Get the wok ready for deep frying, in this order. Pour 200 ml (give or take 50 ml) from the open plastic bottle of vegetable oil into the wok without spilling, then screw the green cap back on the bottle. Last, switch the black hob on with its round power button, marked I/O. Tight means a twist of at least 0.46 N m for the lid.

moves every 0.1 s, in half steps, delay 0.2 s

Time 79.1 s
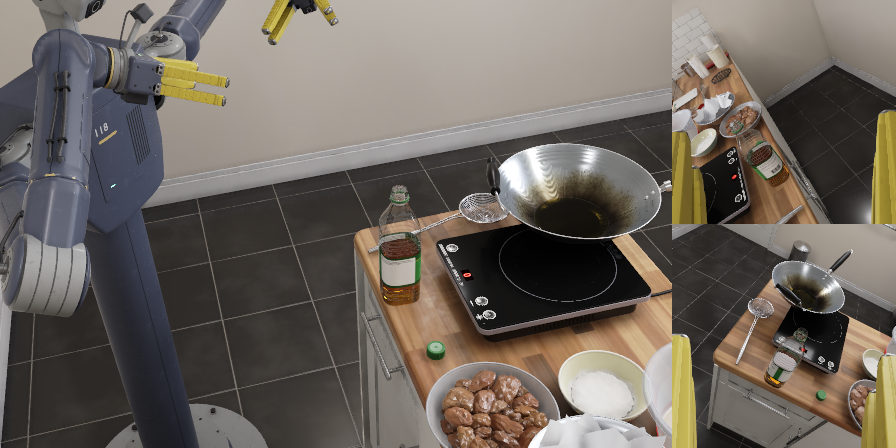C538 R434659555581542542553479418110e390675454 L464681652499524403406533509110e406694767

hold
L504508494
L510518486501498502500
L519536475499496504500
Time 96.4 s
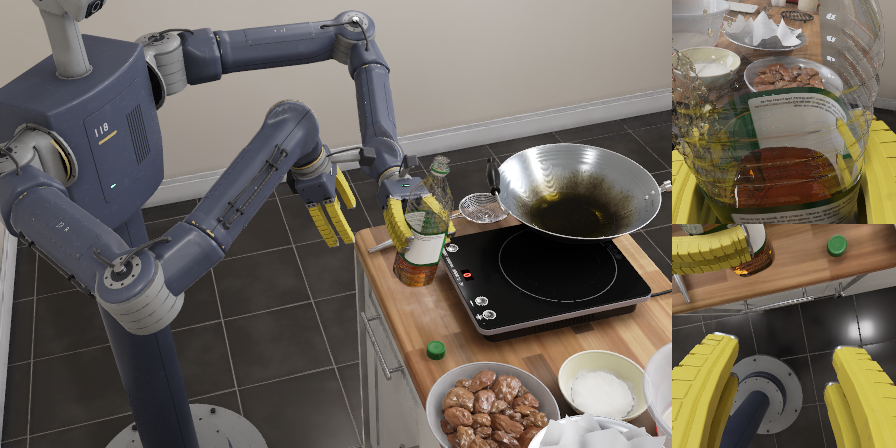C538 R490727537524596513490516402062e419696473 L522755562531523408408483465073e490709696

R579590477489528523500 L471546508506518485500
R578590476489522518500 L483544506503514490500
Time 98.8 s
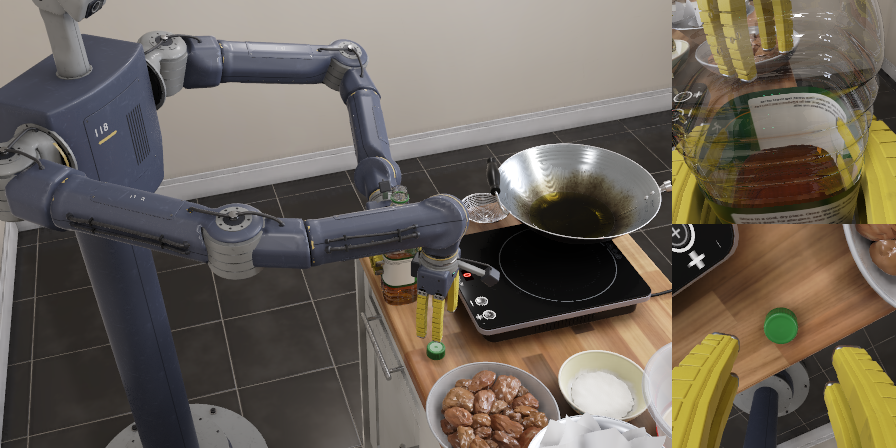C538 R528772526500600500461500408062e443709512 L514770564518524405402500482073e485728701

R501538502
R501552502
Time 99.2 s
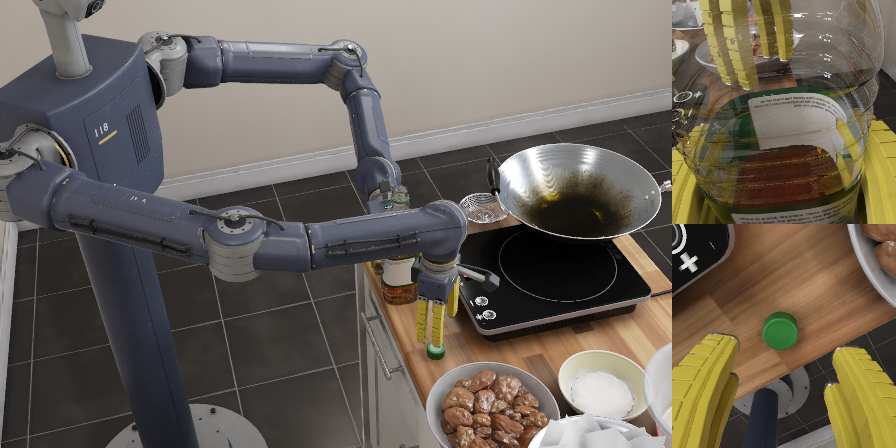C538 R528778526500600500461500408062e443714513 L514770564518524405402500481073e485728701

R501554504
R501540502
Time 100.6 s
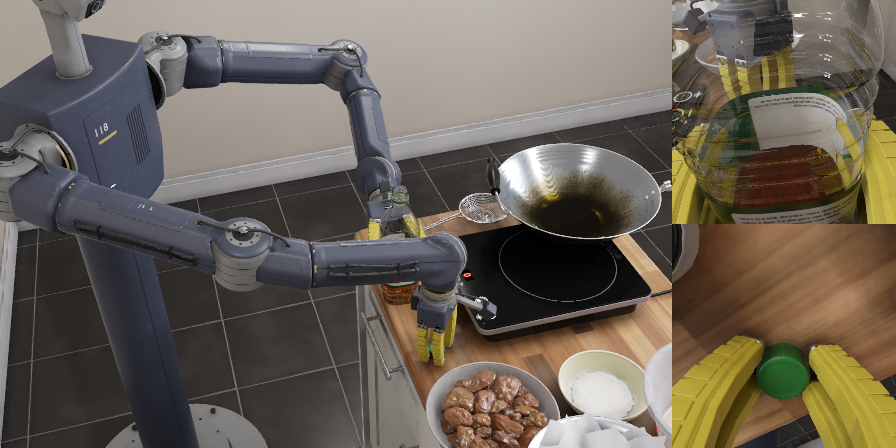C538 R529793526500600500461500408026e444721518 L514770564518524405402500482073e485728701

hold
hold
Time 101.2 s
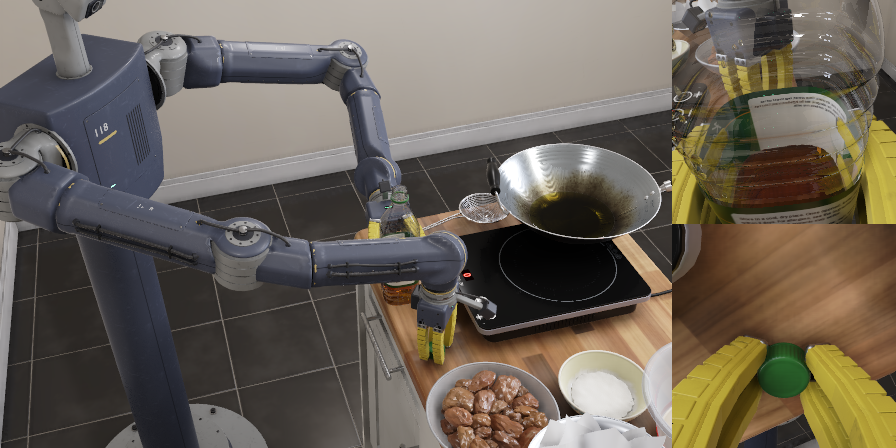C538 R529791526500600500461500408025e443720516 L514770564518524405402500482073e485728701

R499410503500458500500
R497400505501440502500
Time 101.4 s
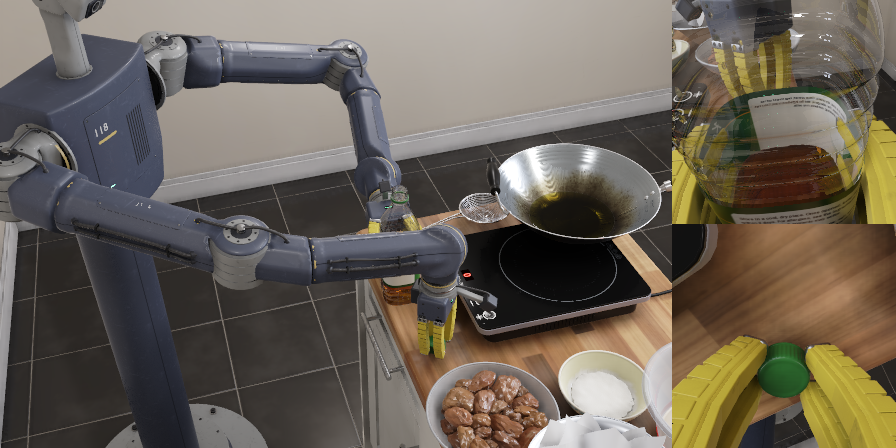C538 R529784526500600500466500406025e443716514 L514770564518524405402500482073e485728701

R498398507501424502500
R496402508500412500500
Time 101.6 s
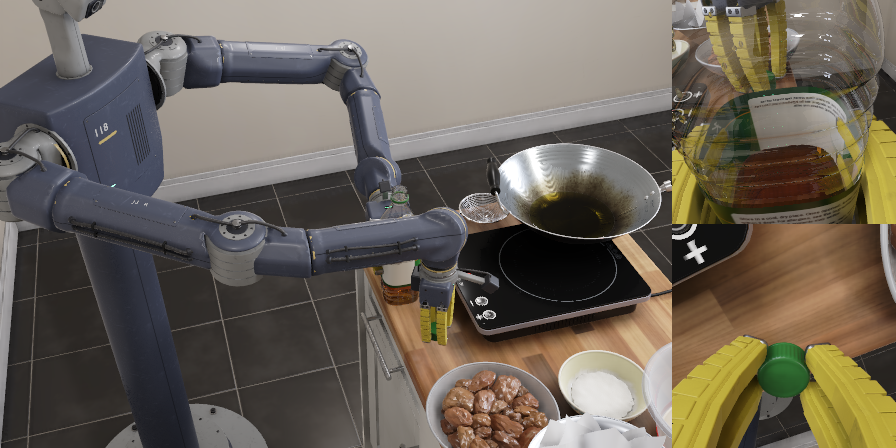C538 R529774527501600500485500401025e443709512 L514770564518524405402500482073e485728701

R494402508500408500500
R496402508501408502500
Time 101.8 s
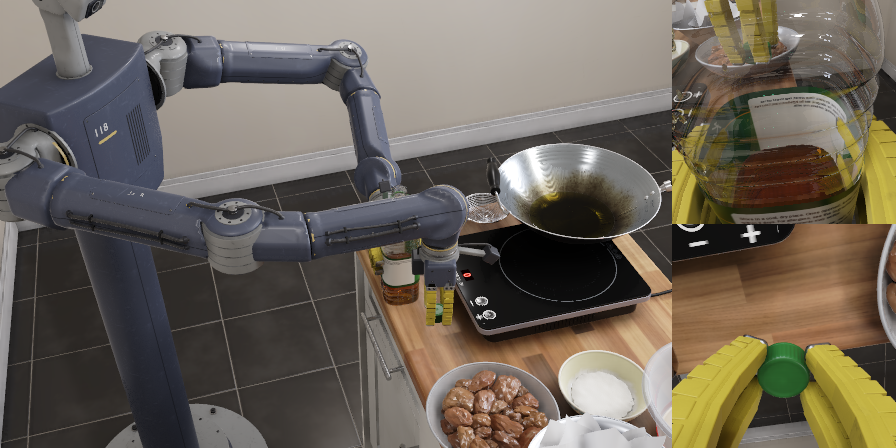C538 R528762528500600500516500401025e443701511 L514770564518524405402500482073e485728701

R498402511501406502500
R496402512498404501500
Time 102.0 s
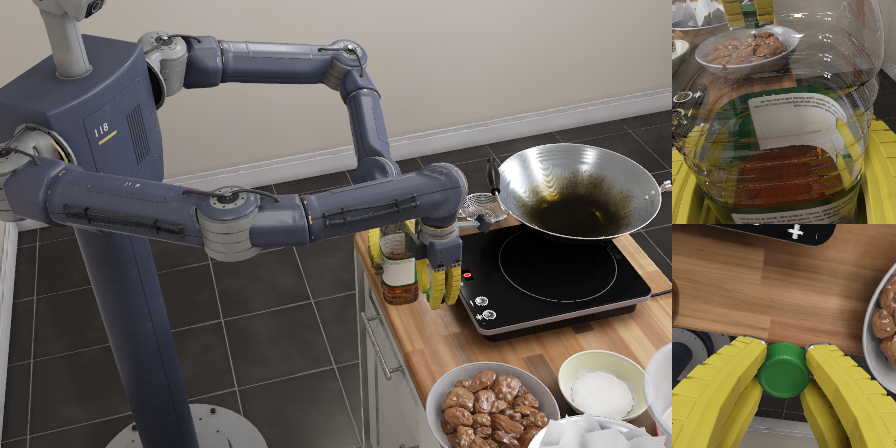C538 R528752528501600500549500413025e443693511 L514770564518524405402500482073e485728701

R492406515498406501500
R491412524501406502500
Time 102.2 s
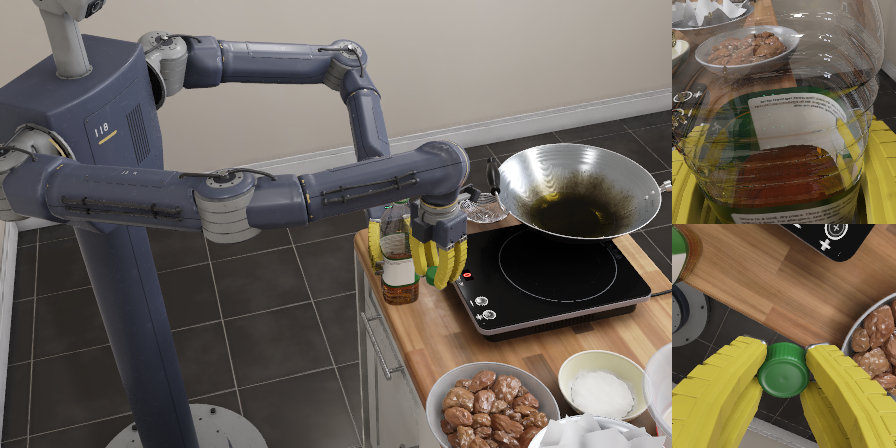C538 R528741530500600500577500436025e443685513 L514770564518524405402500482073e485728701

R486424541501406502500
R480436553500406500500e493458511
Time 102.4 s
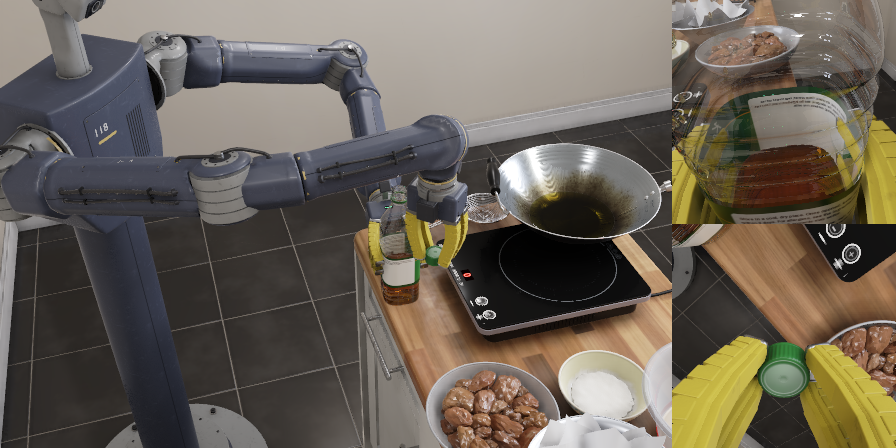C538 R527730532500600500594500467025e442678516 L514770564518524405402500482073e485728701

R474448568500404500500
R469460578501406502500
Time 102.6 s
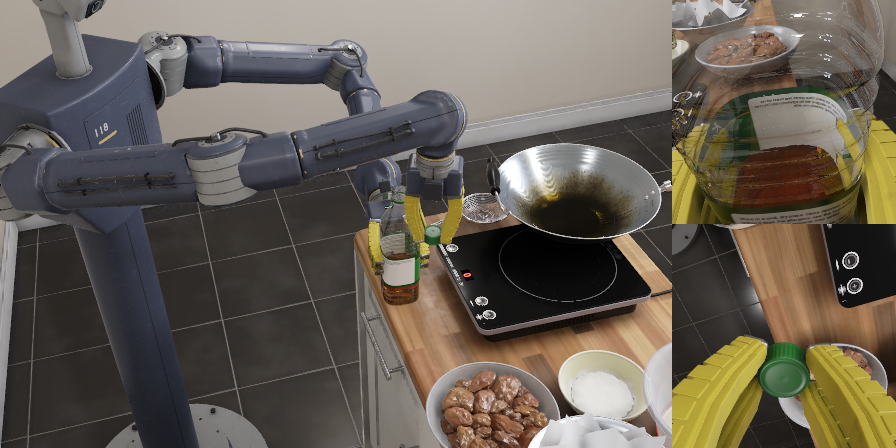C538 R525722537500600500600500503025e441673517 L514770564518524405402500482073e485729701

R468474585501408502500
R468486585500410500500
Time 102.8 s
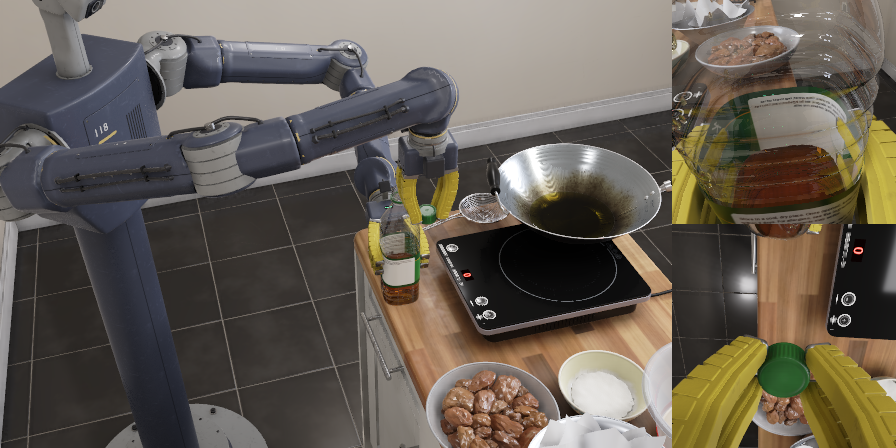C538 R522717545500600500592500539025e440669518 L514770564518524405402500482073e485728701

R469498578500424500500
R474504566503440501500
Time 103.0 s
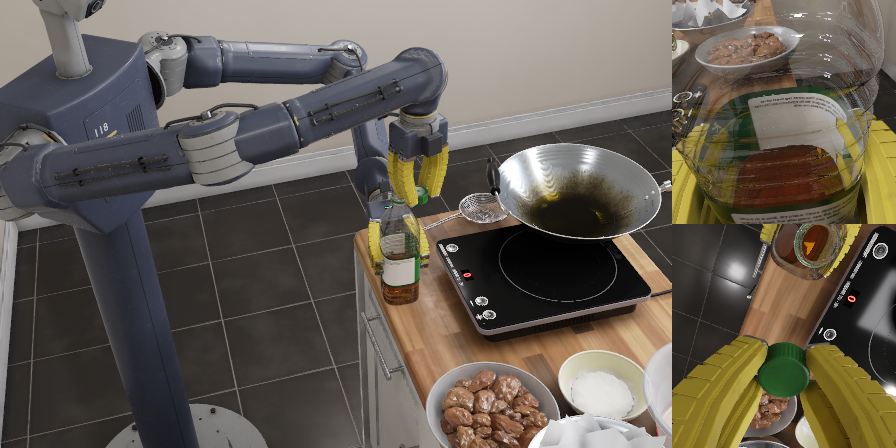C538 R518715554500600499573500568025e440666520 L514770564518524405402500482073e485729701

R483508548503460501500
R489508531501478502500
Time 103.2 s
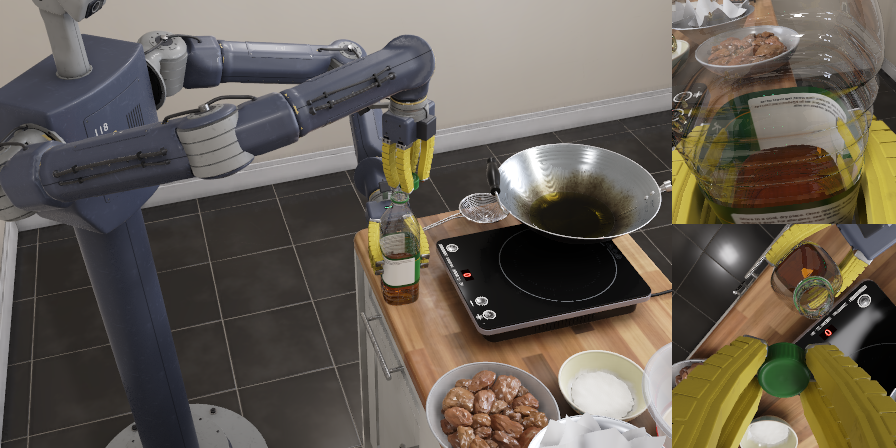C538 R515715563500600499552500585025e440665521 L514770564518524405402500482073e485729701

R493504517
hold
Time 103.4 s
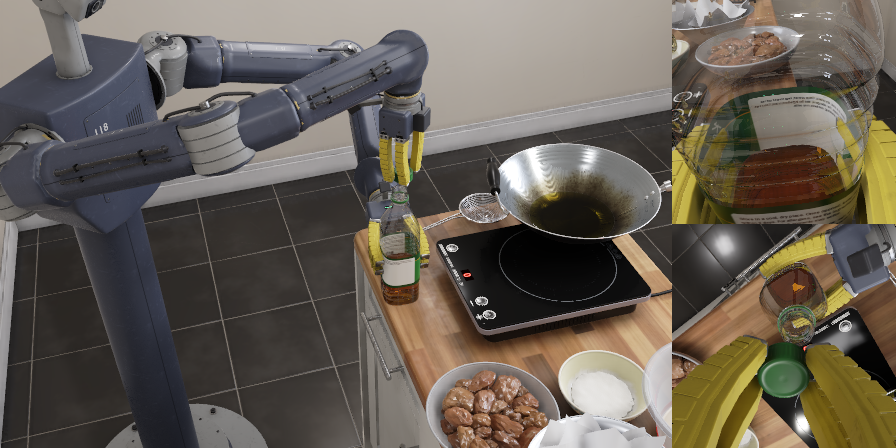C538 R513716567500600500541500591025e440665523 L514770564518524405402500482073e485728701

hold
hold
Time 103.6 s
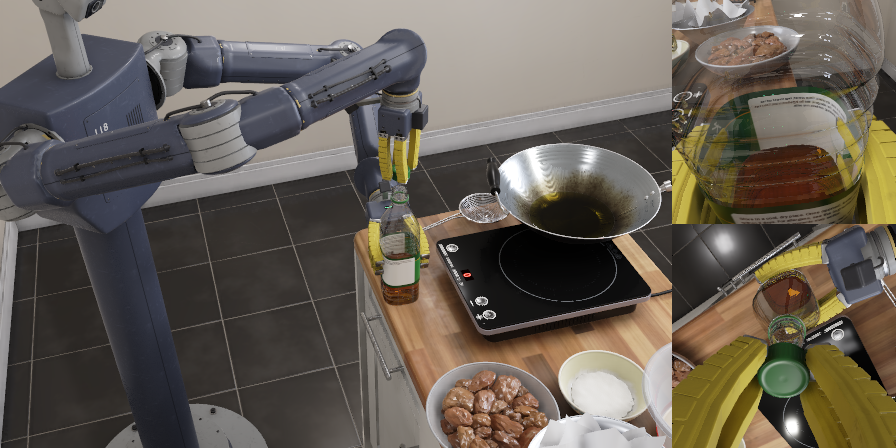C538 R513716569499600500539501592025e440665523 L514770564518524405402500482073e485728701

hold
hold
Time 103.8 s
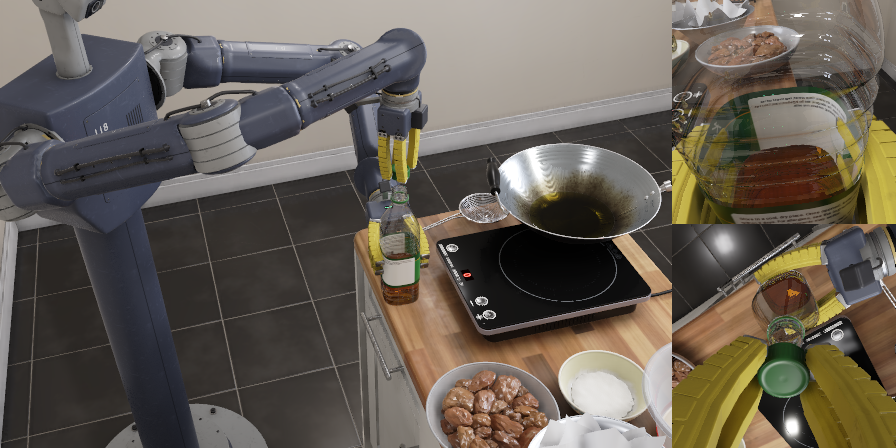C538 R513716568499600500539500592025e440665523 L514770564518524405402500482073e485728701

R500508500
R500516500
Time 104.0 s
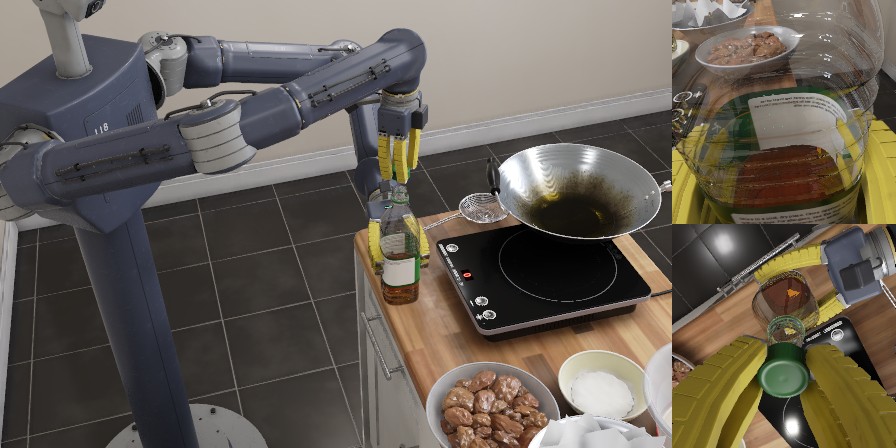C538 R513716568499600500539500592025e440665523 L514770564518524405402500482073e485728701

R501524502e505522490
R499530503
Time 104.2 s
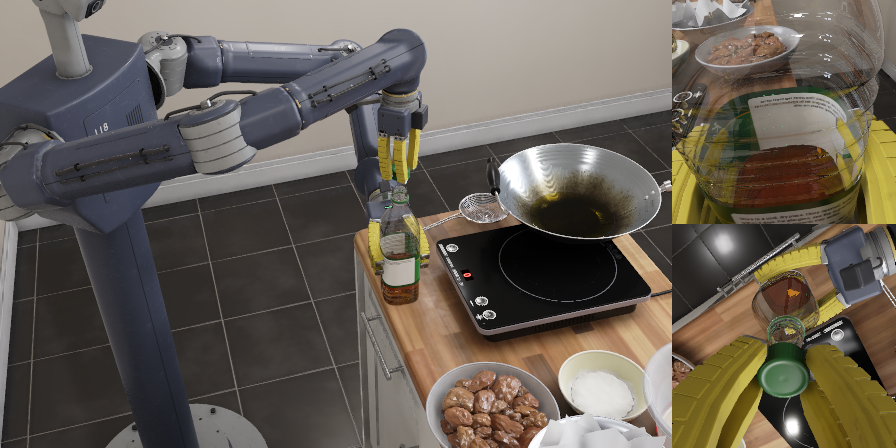C538 R513717569499600500539500592025e441666522 L514770564518524405402500482073e485728701

R499532503
R500528500
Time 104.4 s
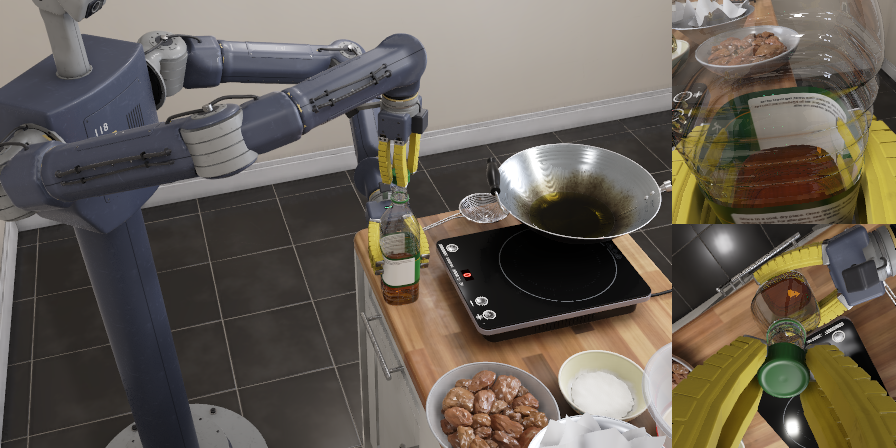C538 R513720569500600500539500592025e441669521 L514770564518524405402500482073e485728701

R500524500
R500522500
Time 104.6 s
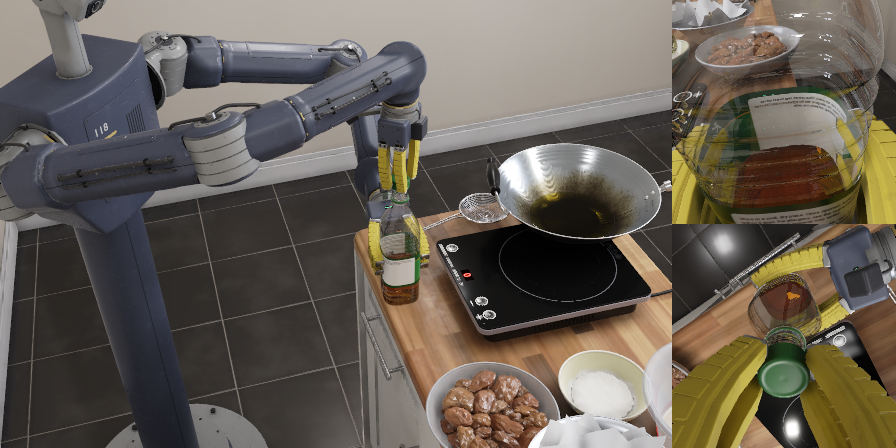C538 R513723569499600500539501592025e442671521 L514770564518524405402500482073e485728701

R500516500
R500508500500506500500
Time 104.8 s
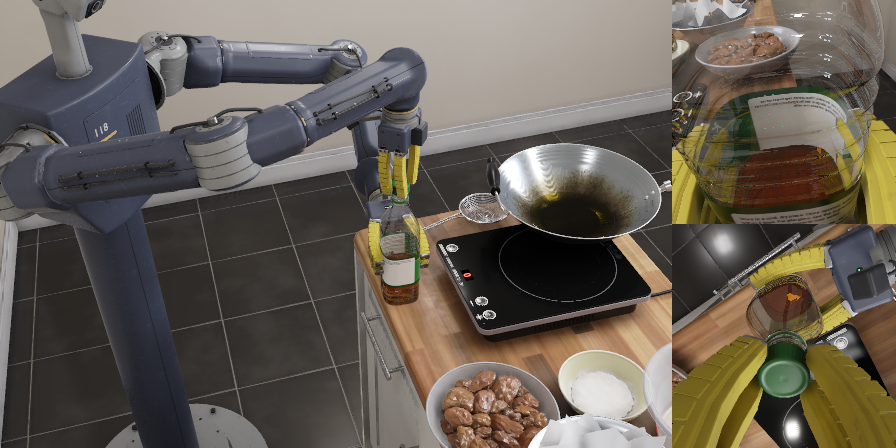C538 R513726569499600500539500592025e442673520 L514770564518524405402500482073e485728701

R500506500500544500500
R500506500500584500500
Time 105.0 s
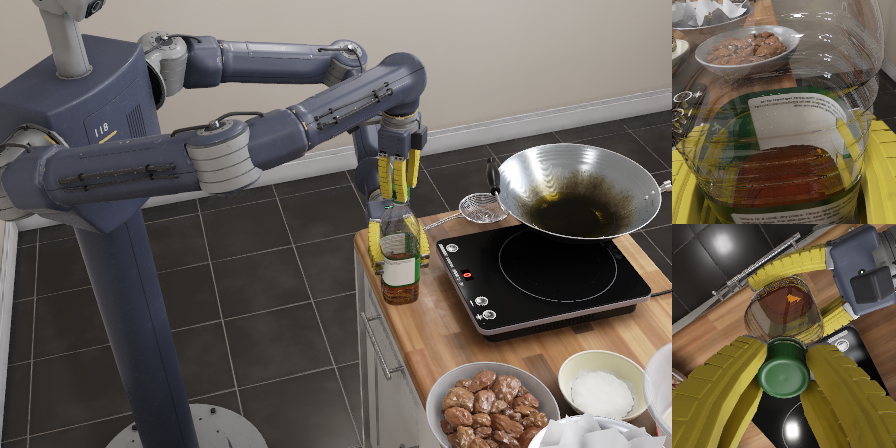C538 R513727569500600500540500592025e442673520 L514770564518524405402500482073e484729701

R499506498502602499500
R499506498502606499500e504524494
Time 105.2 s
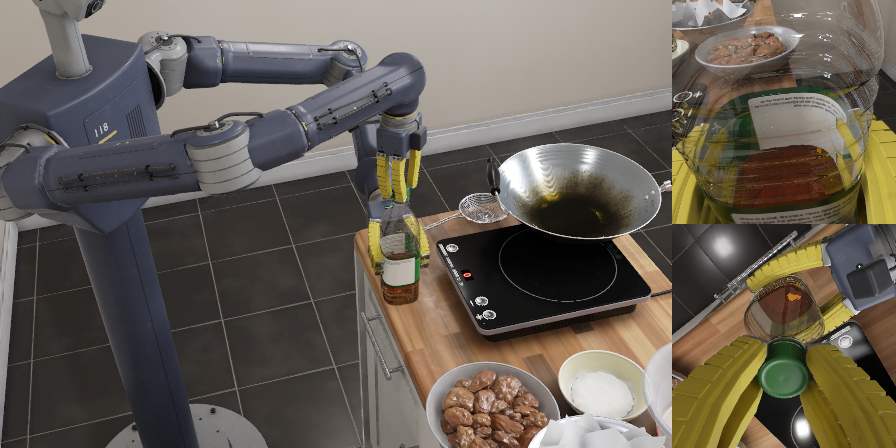C538 R513727569500600499559500581024e442674520 L514770564518524405402500482073e484729701

R501506497501606502500
R502506499501606502500
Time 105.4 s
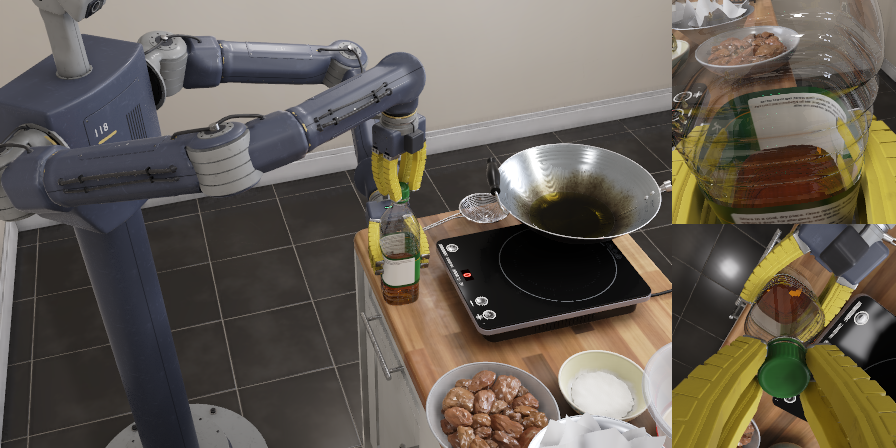C538 R513727569501600500585500552024e443676519 L513770564518524405402500482073e485728701

R500506500502606499500
R500506500502606499500
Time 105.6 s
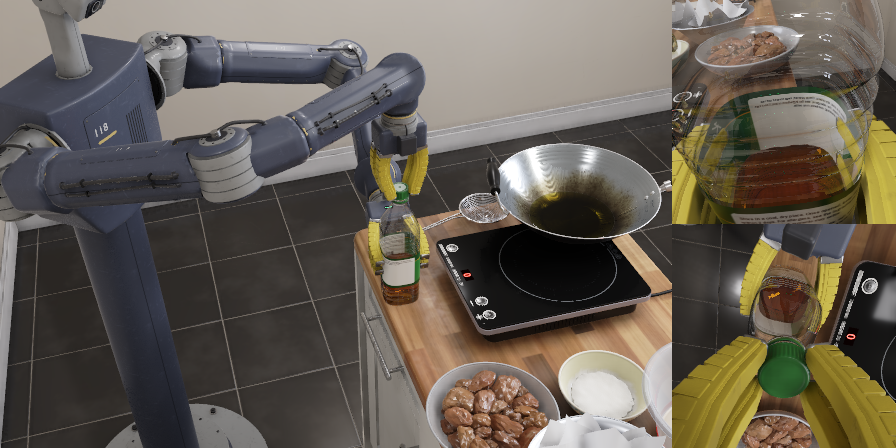C538 R513727569500600499599500515024e443677520 L514770564518524405402500482073e485728701

R502506499500606500500e505526496
R500506500500606500500
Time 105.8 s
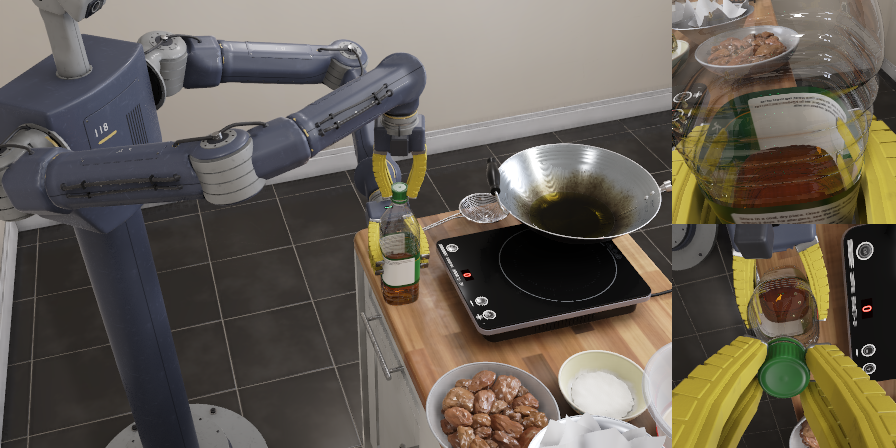C538 R513727569500600500597500475024e443678519 L513770564518524405402500482073e485728701

R499506498502606499500
R499506498502606499500
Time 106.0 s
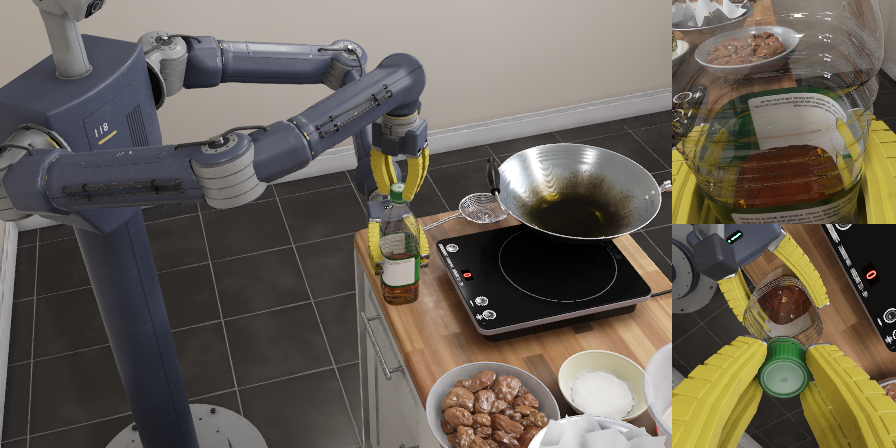C538 R513727569500600500579500439024e444681519 L513770564518524405402500482073e484729701

R502506499500606500500
R502508499500606500500e504530501
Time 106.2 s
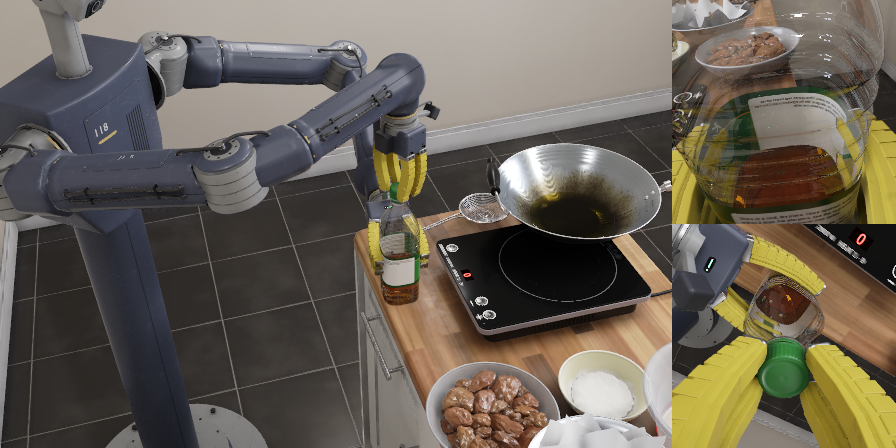C538 R513727569500600500549500413024e444683519 L513770564518524405402501482073e485729701

R500506500500606500500e504532499
R499506498499606498500e504528499
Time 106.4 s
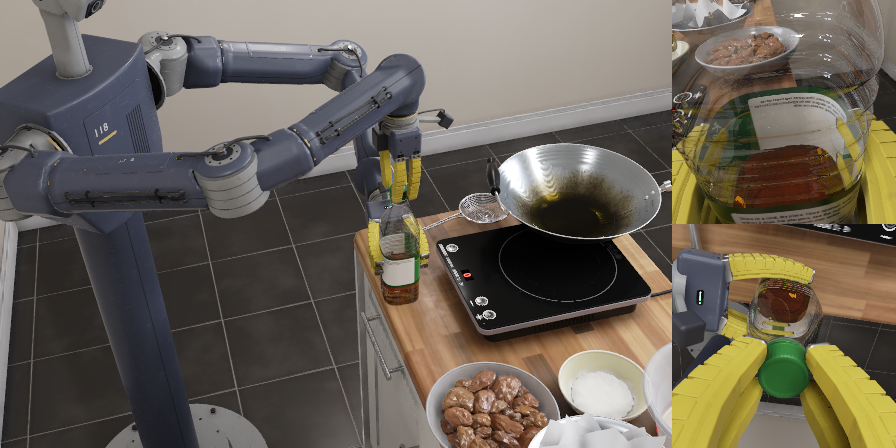C538 R513728569500600500512500401024e445685519 L513770564518524405402500482073e484729701

R500508500500606500500e504528501
R500506500500606500500e503528503
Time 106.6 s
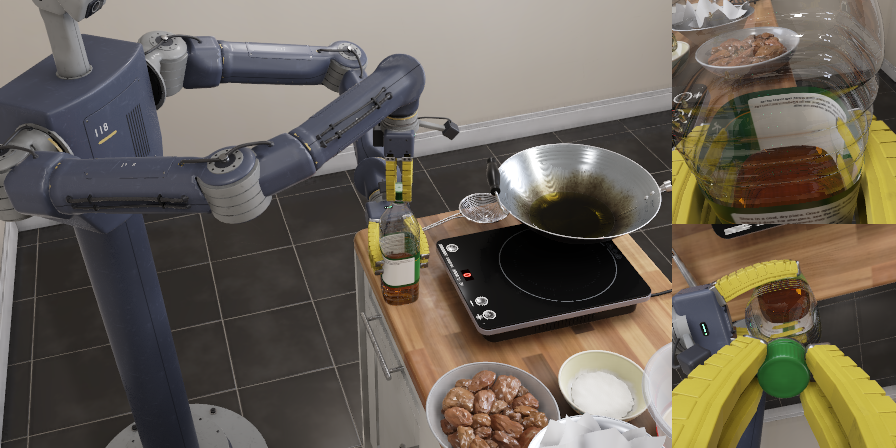C538 R513728569500600500472500404024e445688519 L513770564518524405402500482073e484729701

R500506500500606500500
R500508500500606500500
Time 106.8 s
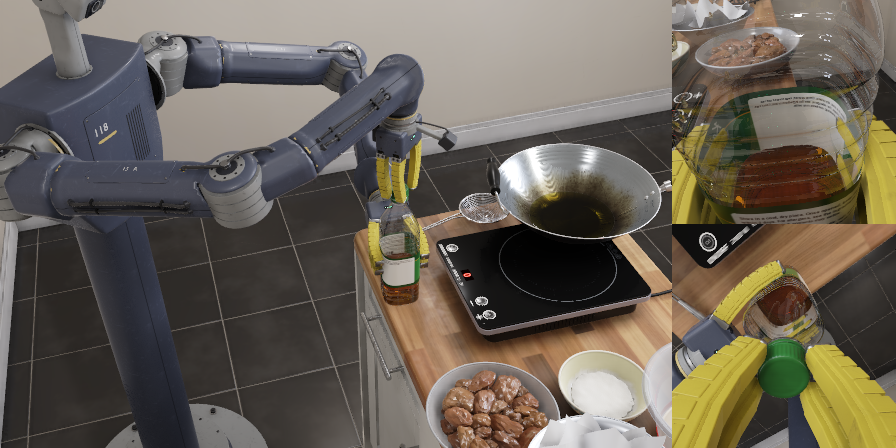C538 R513728569500600500437500423024e445690520 L513770564518524405402500482073e484730701

R500508500498602501500
R500508500498600501500
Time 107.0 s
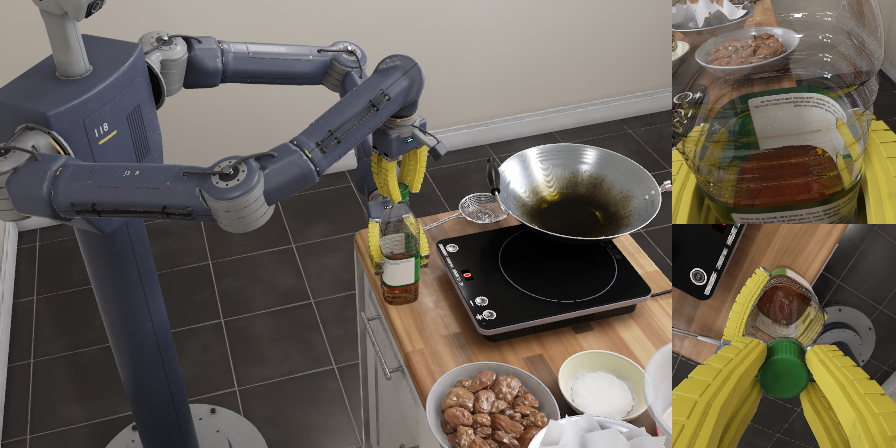C538 R513728569500600501411500453024e446693520 L513770564518524405402500482073e484730701

R500508500500602500500e500508500
R502508499500600500500e500504500
